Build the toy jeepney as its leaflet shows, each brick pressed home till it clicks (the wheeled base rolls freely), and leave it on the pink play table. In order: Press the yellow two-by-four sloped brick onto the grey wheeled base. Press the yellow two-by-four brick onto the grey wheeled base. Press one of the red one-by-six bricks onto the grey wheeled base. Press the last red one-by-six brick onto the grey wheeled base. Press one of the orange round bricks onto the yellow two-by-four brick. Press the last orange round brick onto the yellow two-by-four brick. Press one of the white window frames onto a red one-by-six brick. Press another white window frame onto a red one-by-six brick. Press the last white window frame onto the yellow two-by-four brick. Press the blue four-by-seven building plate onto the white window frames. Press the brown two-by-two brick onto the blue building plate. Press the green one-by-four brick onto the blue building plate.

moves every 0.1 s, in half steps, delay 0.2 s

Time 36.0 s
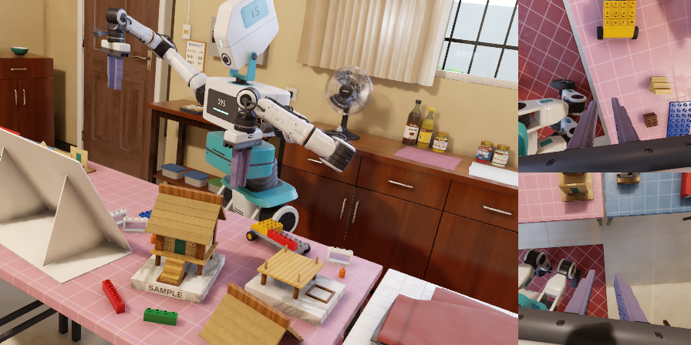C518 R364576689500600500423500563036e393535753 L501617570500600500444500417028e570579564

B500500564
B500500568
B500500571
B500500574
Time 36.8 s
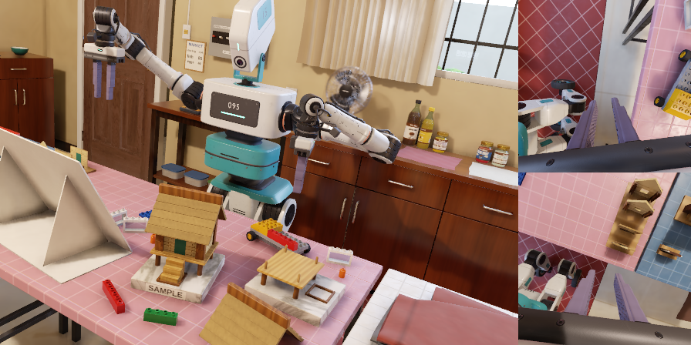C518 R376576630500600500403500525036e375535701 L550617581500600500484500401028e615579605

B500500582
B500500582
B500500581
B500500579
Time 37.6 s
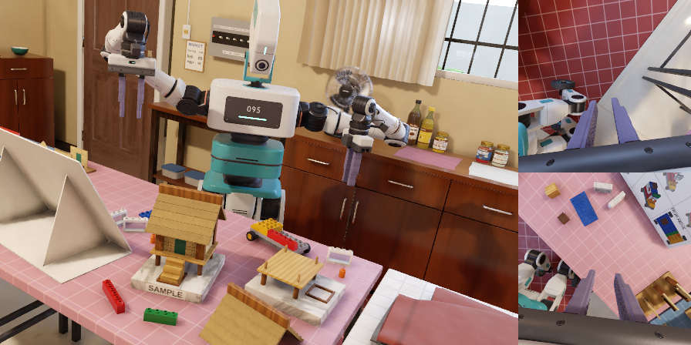C518 R417576577500600500403500475036e383535638 L594617617500600500533500406028e640579669

B500500563
B500500558
L500500498 B500500553
B500500548
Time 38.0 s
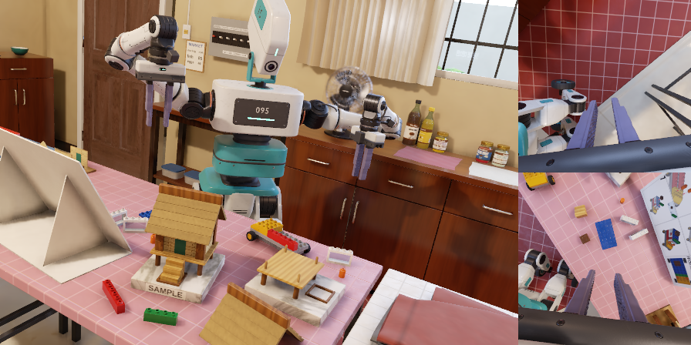C518 R440576562500600500410500457036e394535615 L606617637500600500551500414028e640579697

B500500542
B500500535
L498500500 B500500528
R498500500 B500500522
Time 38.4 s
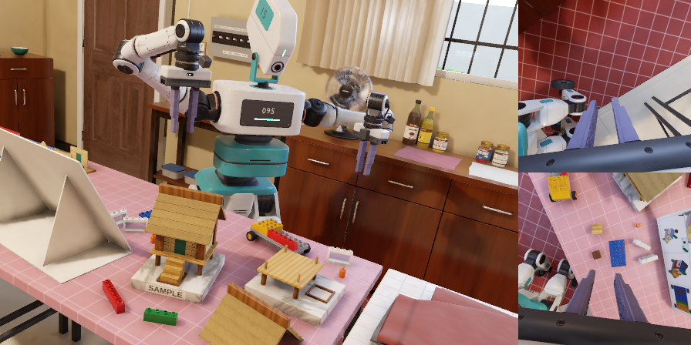C518 R458576555500600500417500444036e405535602 L612617652500600500563500422028e638579715

B500500516
R498500502 L500500498 B500500508
B502500502
B510500500
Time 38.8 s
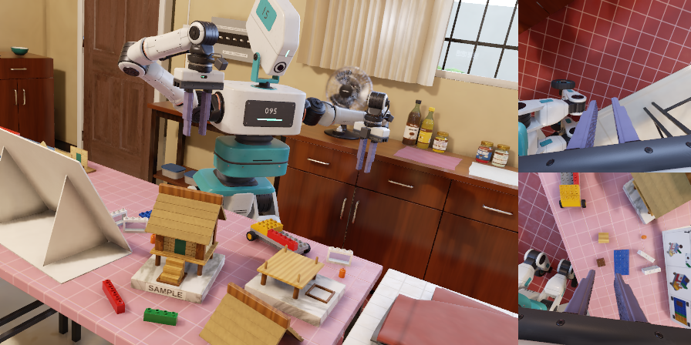C518 R463576553500600500419500441036e409535597 L613617656500600500566500425028e636579721

B522500500
B534500500
B545500500
B553500500
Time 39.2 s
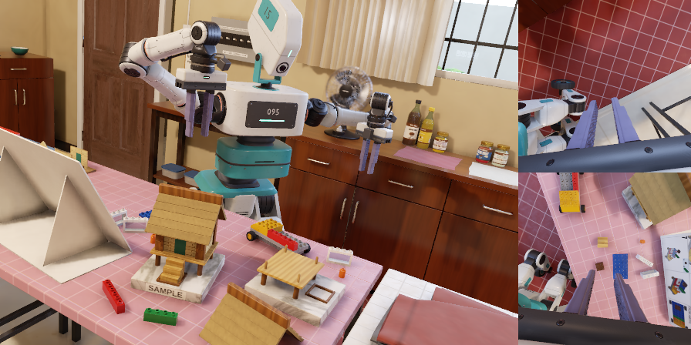C518 R467576546500600500419500441036e412536589 L617617648500600500566499425028e640579713

B558500500
B561500500
B562500500
B561500499
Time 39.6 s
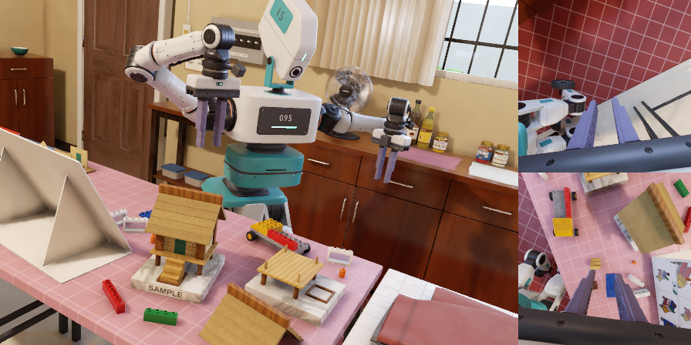C518 R478576523500600500419500441036e423536567 L628617625500600500566500425028e651579690

B557500499
B551500500
B543500500
B533500500
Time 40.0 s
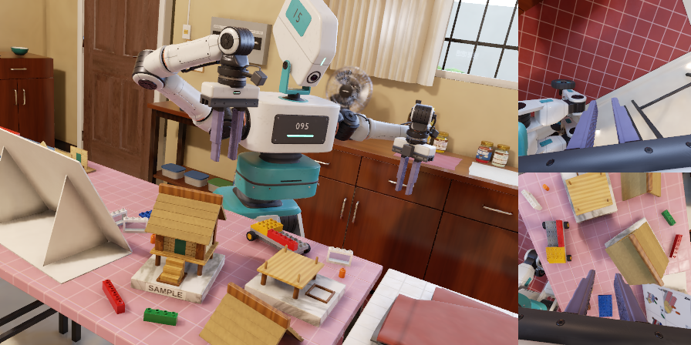C518 R490576499500600500419500441036e435535544 L639617602500600500566500425028e663579667

B521500500
B509500500
hold
hold
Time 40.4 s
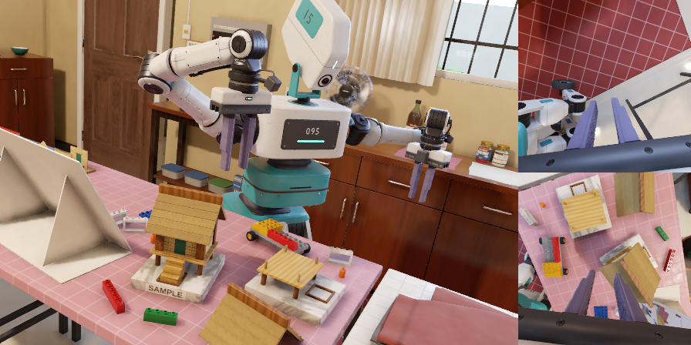C518 R494576490500600500419500441036e439535534 L644617592500600500566500425028e667580657

hold
hold
R479498481
R453498463
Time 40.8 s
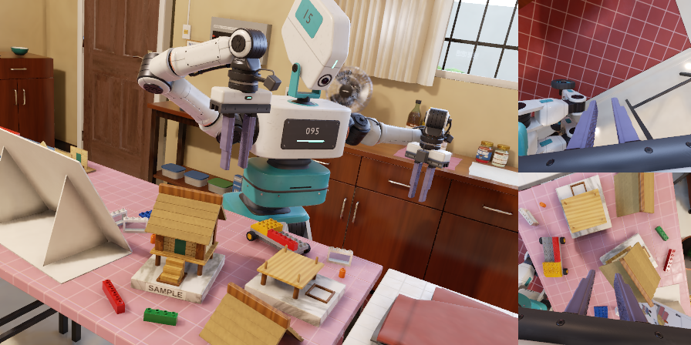C518 R494576490500600500419500441036e439535535 L644617593500600500566500425028e667579658

R430518444
R416538432
R410552427e486530494
R412558427e490526494
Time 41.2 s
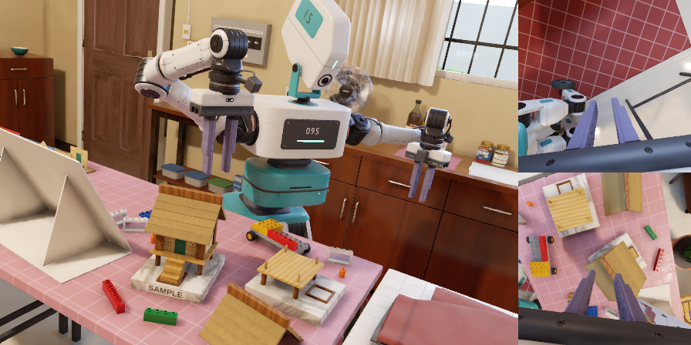C518 R477581477501600501419501441036e436541533 L644617593500600500566500425028e667579658

R414564429e494526490
R416570432
R420578434
R426584438e507538474
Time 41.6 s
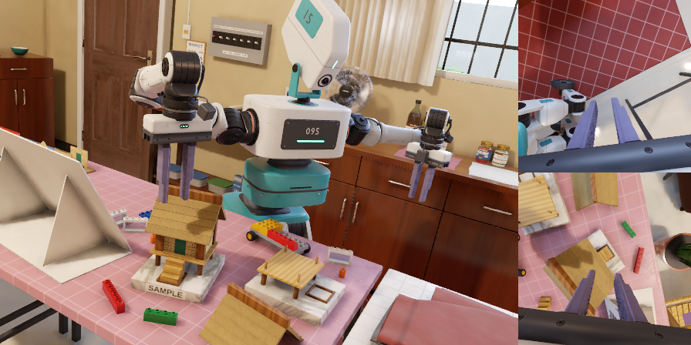C518 R459596461501600501419501441036e436546531 L644617593500600500566500425028e667580658

R434592442e511544472
R441600448e513546474
R457600463
R471594475498502502500
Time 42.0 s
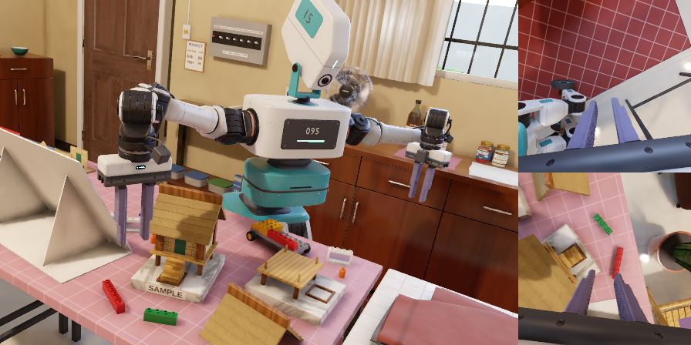C518 R446614451501600501419501441036e439556524 L644617593500600500566500425028e667579658

R486572486
R496546494498500500500
R500520498
hold
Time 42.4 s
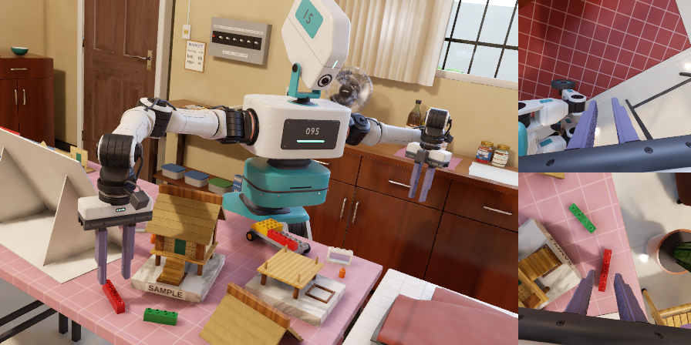C518 R442630447500600501419500442036e439562522 L644617593500600500566500425028e667579658

hold
R500500500
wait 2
R502514498
R502528498500502500500
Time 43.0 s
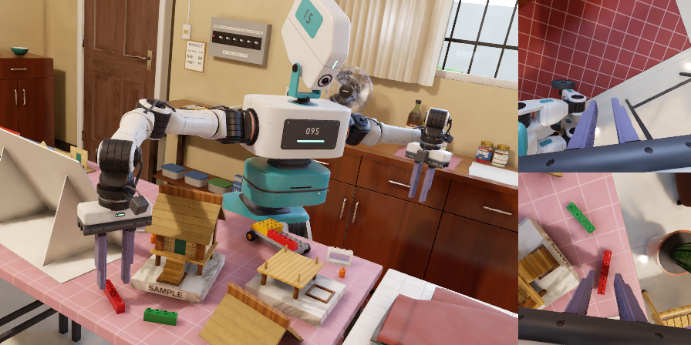C518 R442631447500600500419500442036e439562522 L644617593500600500566500425028e667579658

R500532498
R500530500
R500522500
R500514500
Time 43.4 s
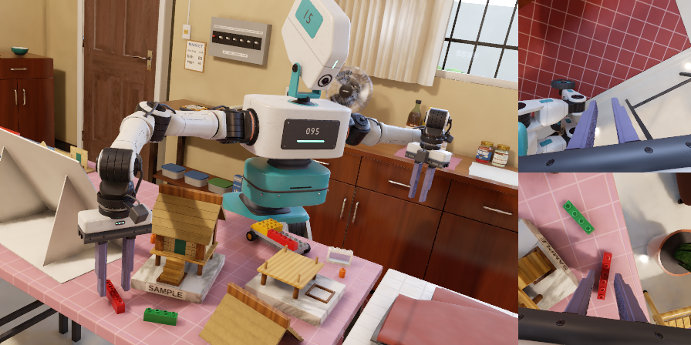C518 R442637447500600500418500442036e439564522 L644617593500600500566500425028e667579658

R500506500
hold
hold
R500500500500500500464
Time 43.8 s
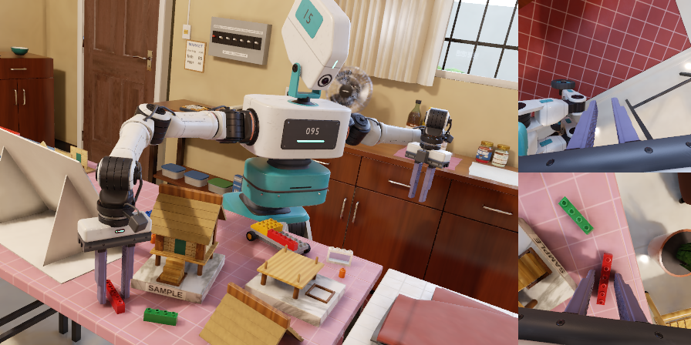C518 R442639447500600500418500442036e439565522 L644617593500600500566500425028e667579658

hold
hold
hold
hold
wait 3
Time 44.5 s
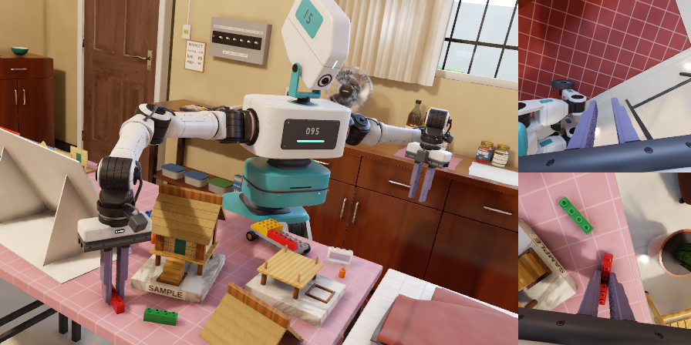C518 R442639447500600500418500442015e439565522 L644617593500600500566500425028e667579658

R502484498
R506452496
R524428487
R553418472
R583426464500498500500
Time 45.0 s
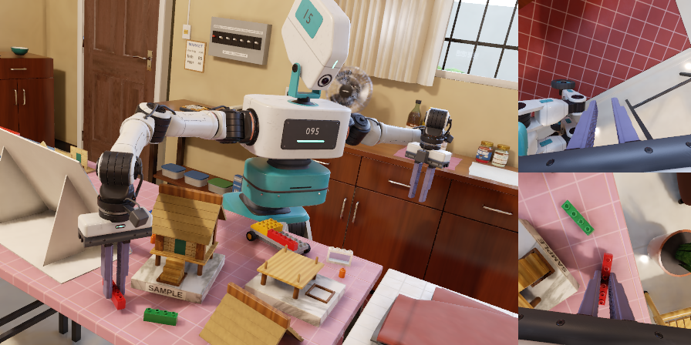C518 R443632446500600500418500442015e441562521 L644617593500600500566500425028e667579658

R603444469500496502500
R613460479500496502500
R620470490500496500500
R622478502500496498500
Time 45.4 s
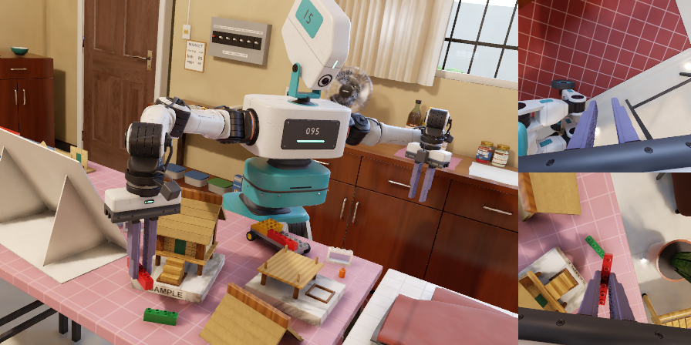C518 R463618440500600500419500441015e458557514 L644617593500600500566500425028e667580658

R622482516500494498500e536476493
R619486527500494500500
R617488537500496500500
R615492549500496498500
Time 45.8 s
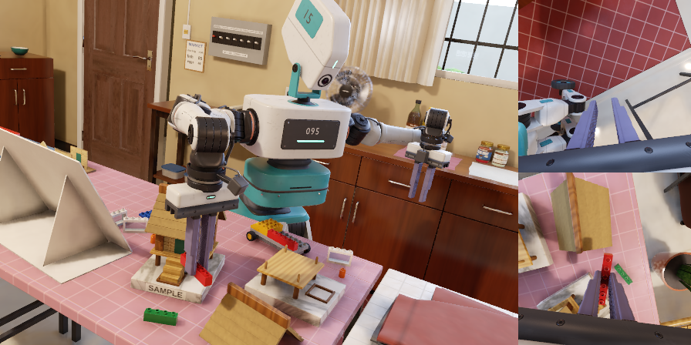C518 R490613441500600500422500438015e466552512 L644617593500600500566500425028e667579658

R608494561502494498500
R600496571502494498500
R594498581500496498500e506476506
R585498589500496498500
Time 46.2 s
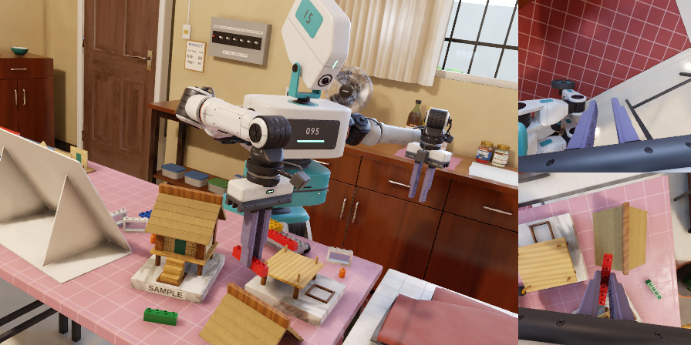C518 R514611453499600500424500435015e469548513 L644617593500600500566500425028e667579658

R579500596502494498500
R569504604502494498500
R559506610502496500500
R547506613502496500500
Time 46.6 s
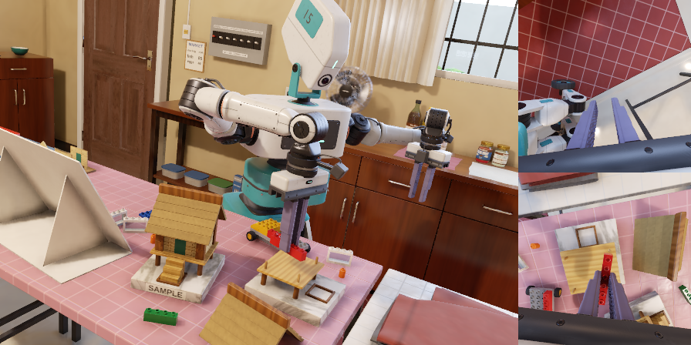C518 R535612477500600499427499432015e469543515 L644617593500600500566500425028e667579658

R537508617502496498500e498478512
R520512621502496498500e494478512
R508518622e492484510
R497526614502498500500e490490508
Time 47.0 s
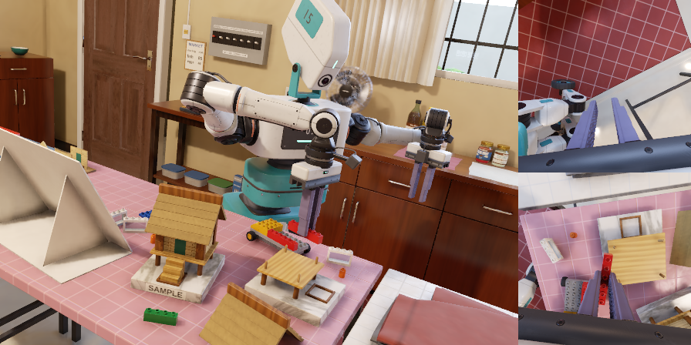C518 R542613500500600499429499430015e469539517 L644617593500600500566500425028e667579658

R485534600e488496506
R484538570e490502502
R491538534
R498528510
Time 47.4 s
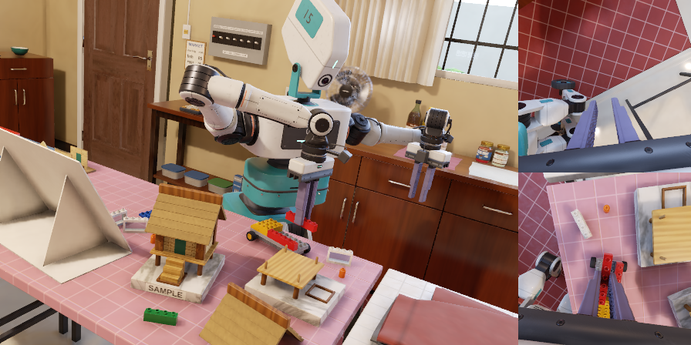C518 R541620524500600499430499429015e467537519 L644617593500600500566500425028e667580658

R498514500
hold
hold
hold
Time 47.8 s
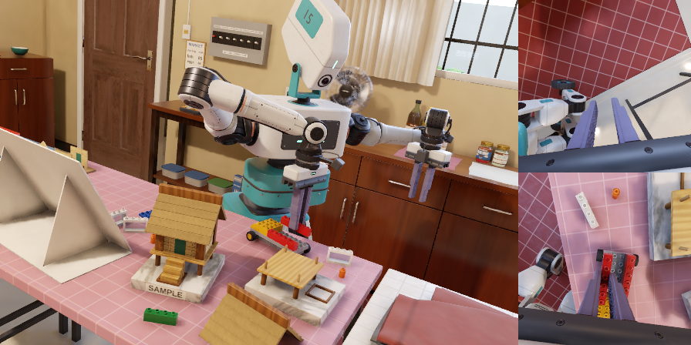C518 R540625526500600500430500429015e467538518 L644617593500600500566500425028e667580658

R502502498
R504506498502498498500
R504514498
R500520498500500500500
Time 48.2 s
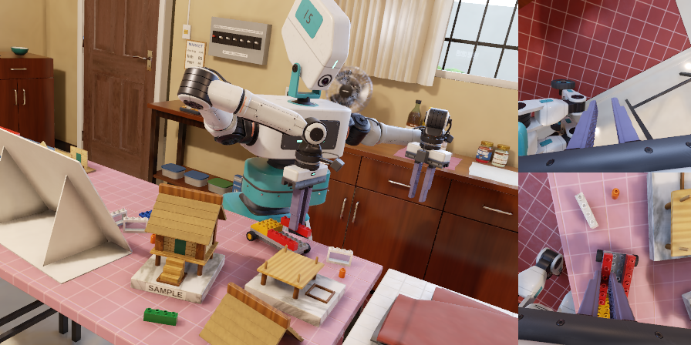C518 R540625526500600501430501429015e467539517 L644617593500600500566500425028e667580658

R498520500
R500514502
R500508502
R498506502
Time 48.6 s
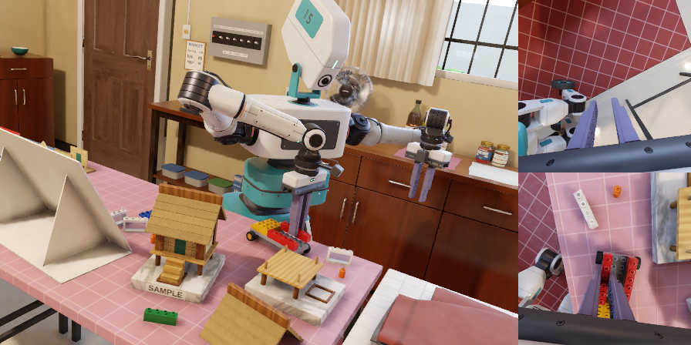C518 R540629526500600501430501429015e468541516 L644617593500600500566500425028e667580658

hold
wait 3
R498502500
hold
R500502500
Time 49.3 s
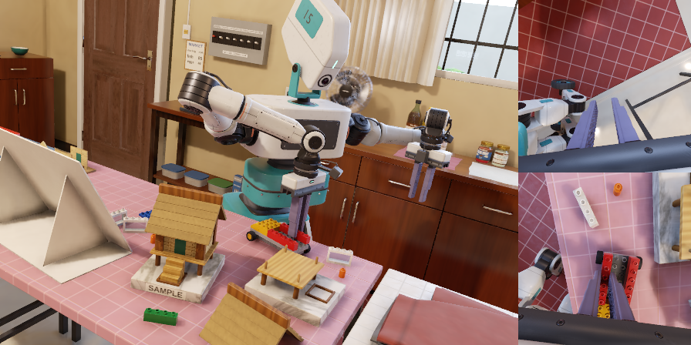C518 R540630526500600501430501429015e468541516 L644617593500600500566500425028e667580658

R500502500
R500504500
R500504500
R500506500
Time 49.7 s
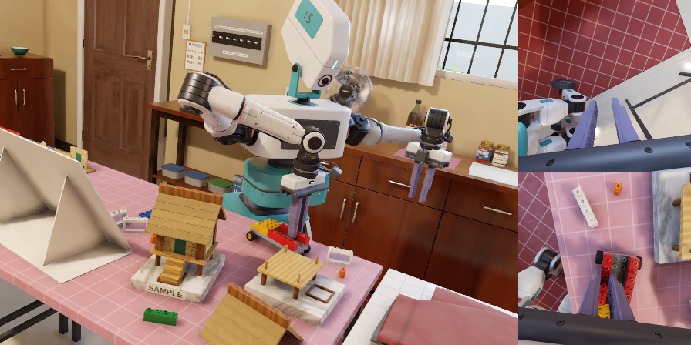C518 R540630526500600501430501429015e468541516 L644617593500600500566500425028e667580658

R498510500
R498516502500500502500
R496522502
R496524502502500502500
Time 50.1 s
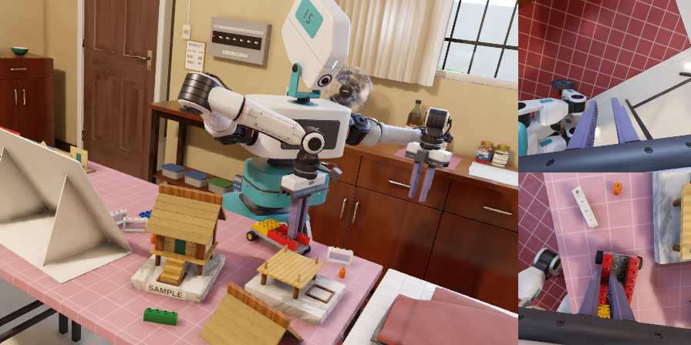C518 R540631526501600500430501429015e469541516 L644617593500600500566500425028e667580658

hold
hold
hold
hold
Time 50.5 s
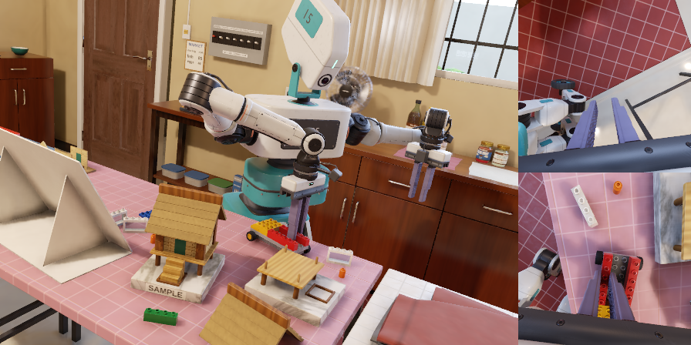C518 R540632526500600500430500429015e469542516 L644617593500600500566500425028e667579658

R498512502502500500500
R500502500500500500513
hold
R500500500
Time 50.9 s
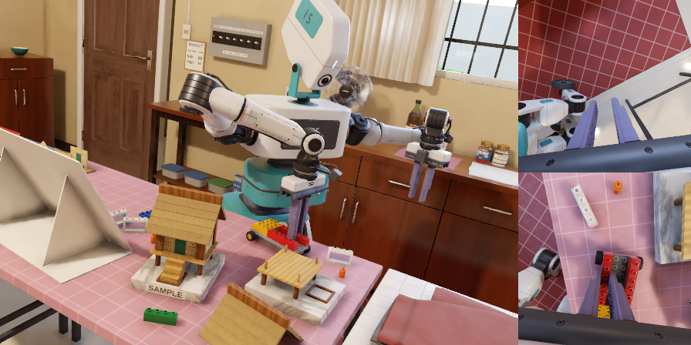C518 R540632526500600500430500429015e469542516 L644617593500600500566500425028e667580658

hold
hold
hold
R500496498
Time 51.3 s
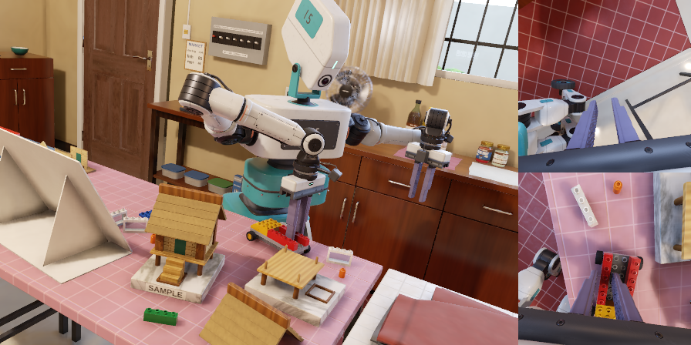C518 R540632526500600500430500429028e469542516 L644617593500600500566500425028e667580658

R500480498
R504462498500500500509
R516458486e506480508
R533466467500498500500e524484503
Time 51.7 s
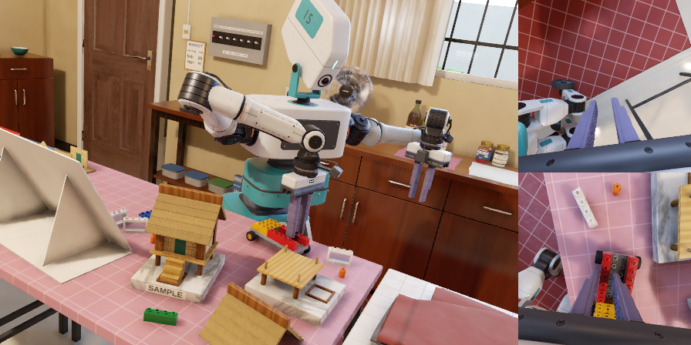C518 R540627526500600500430500429028e468540517 L644617593500600500566500425028e667580658

R556480444
R572492428500496500500
R578504420500496500500
R578514420500496500500
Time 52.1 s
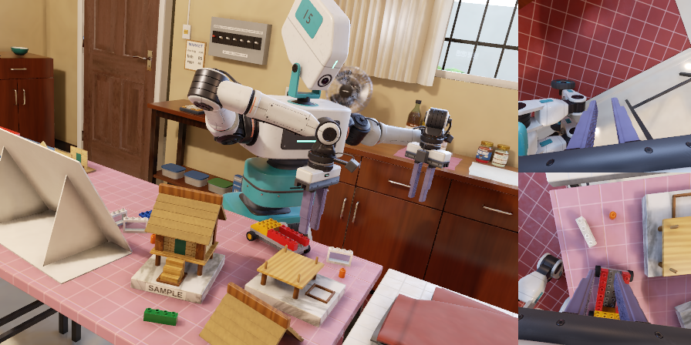C518 R551622514500600500431500427037e478539516 L644617593500600500566500425028e667580658

R572526430498496498500
R560534442498496498500
R535536463
R515532482
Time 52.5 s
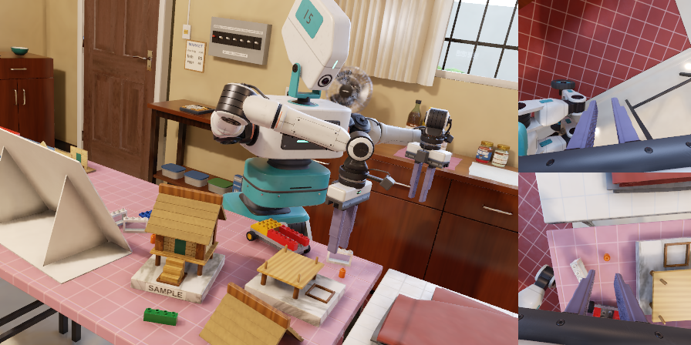C518 R567627499500600501433501425037e495546513 L644617593500600500566500425028e667580658

R504520494
hold
hold
hold
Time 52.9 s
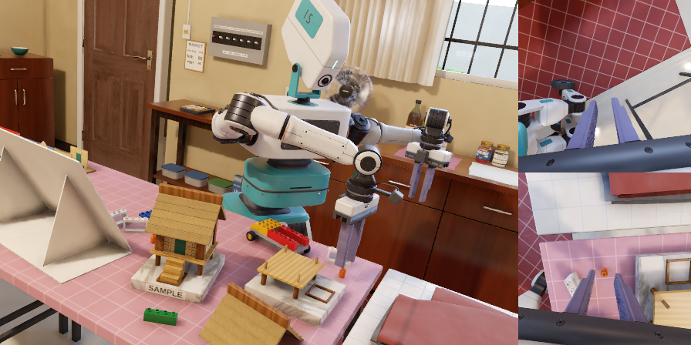C518 R569631497500600500434500425037e497549512 L644617593500600500566500425028e667580658

hold
hold
R500514500e504500500
R500528498
R502532500
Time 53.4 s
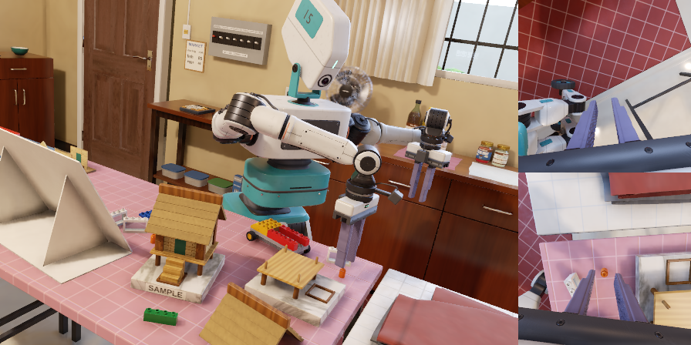C518 R569632497500600500433500425037e497549512 L644617593500600500566500425028e667579658

R502530500
R500522500
R500514500
R500508500
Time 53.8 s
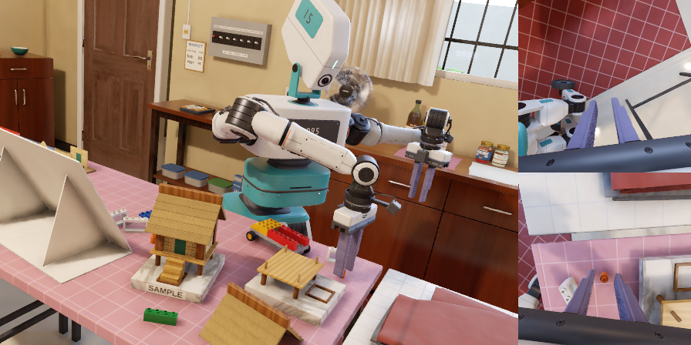C518 R569639497500600500434500425037e498552511 L644617593500600500566500425028e667579658

hold
R500500500
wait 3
R500500500500500500464
hold
hold
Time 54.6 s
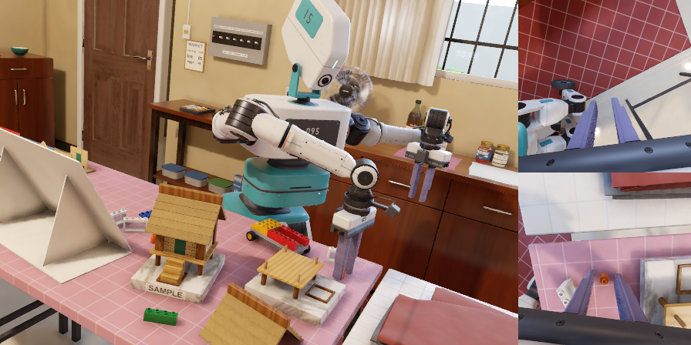C518 R569640497500600500434500425036e498552511 L644617593500600500566500425028e667579658

hold
hold
hold
R498484500
R496456502
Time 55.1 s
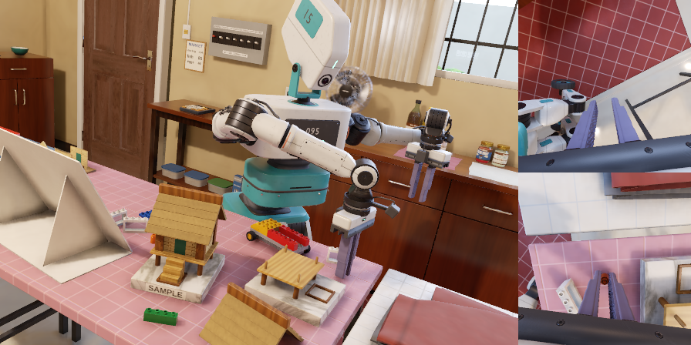C518 R569640497500600500434500425015e498552511 L644617593500600500566500425028e667579658

R480434513
R451426533500502500500
R427434548
R412452557502504502500e409460517
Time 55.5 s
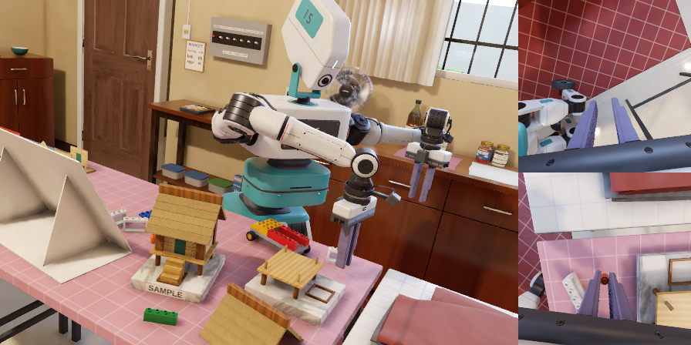C518 R566629499501600500433500425015e490545513 L644617593500600500566500425028e667579658

R406468561e407470521
R404480563502504502500
R402488565
R400496567502502502500
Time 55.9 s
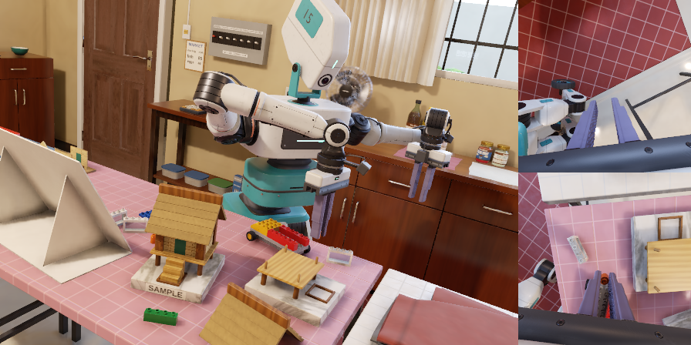C518 R544618513501600499431500427015e469539517 L644617593500600500566500425028e667579658

R404504563502502502500
R414514556e419520532
R437522540504502502500
R467528523
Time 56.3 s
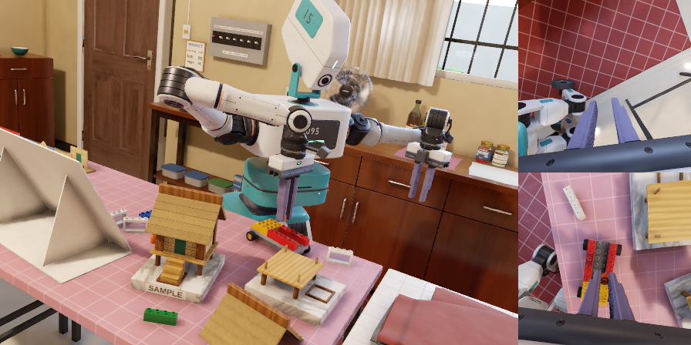C518 R523619527501600499430500428015e448542524 L644617593500600500566500425028e667579658

R488524510
R496512502500500502500
hold
R500500500
